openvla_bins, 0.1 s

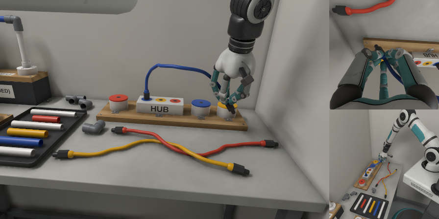R 184 -36 626, -2 77 64, -57 -53 63, 18, tips 0 -16 147, 15 -5 146, 11 13 147, -12 13 147, -15 -5 147. Base. Camera 321, 4 -92 -39

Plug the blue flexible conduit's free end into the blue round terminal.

123 122 135 135 122 140 5 128 128 128 128 128 128 128 128 128 128 128 128 128 128 128 128 128 128
